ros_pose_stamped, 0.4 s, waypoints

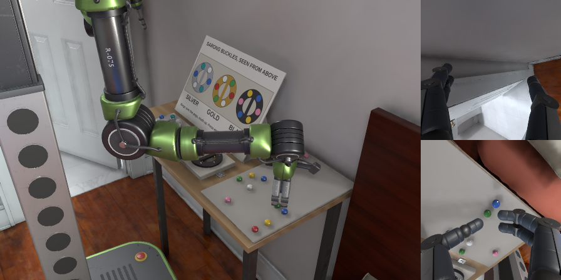R 425 -348 47, 0 1 -100, -65 -76 -1, 22, tips 0 -20 129, 12 19 131, -12 19 131. L 452 761 259, 42 63 -66, -16 -66 -73, 126, tips 0 75 145, 12 -74 147, -12 -74 147. Base. Camera -102 -991 749, 38 75 -54, 89 -45 -1
right_pose: {position: {x: 0.4252, y: -0.3477, z: 0.0468}, orientation: {x: -0.938, y: 0.346, z: 0.001, w: 0.005}}
right_gripper: {position: 0.0222}
right_thumb: {thumb_x: 0.0000, thumb_y: -0.0204, thumb_z: 0.1293}
right_index: {index_x: 0.0115, index_y: 0.0188, index_z: 0.1308}
right_middle: {middle_x: -0.0115, middle_y: 0.0190, middle_z: 0.1308}
left_pose: {position: {x: 0.4518, y: 0.7614, z: 0.2594}, orientation: {x: -0.897, y: 0.160, z: -0.164, w: 0.378}}
left_gripper: {position: 0.1261}
left_thumb: {thumb_x: 0.0000, thumb_y: 0.0752, thumb_z: 0.1454}
left_index: {index_x: 0.0115, index_y: -0.0741, index_z: 0.1465}
left_middle: {middle_x: -0.0115, middle_y: -0.0741, middle_z: 0.1465}
base: {forward: 0.0000, left: 0.0000, turn_left: 0.000}

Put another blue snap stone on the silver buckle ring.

right_pose: {position: {x: 0.4291, y: -0.3641, z: 0.0279}, orientation: {x: -0.938, y: 0.347, z: 0.000, w: 0.002}}
right_gripper: {position: 0.0227}
right_thumb: {thumb_x: 0.0000, thumb_y: -0.0203, thumb_z: 0.1293}
right_index: {index_x: 0.0115, index_y: 0.0189, index_z: 0.1308}
right_middle: {middle_x: -0.0115, middle_y: 0.0191, middle_z: 0.1307}
left_pose: {position: {x: 0.4516, y: 0.7616, z: 0.2593}, orientation: {x: -0.897, y: 0.159, z: -0.164, w: 0.378}}
base: {forward: 0.0001, left: 0.0000, turn_left: 0.000}
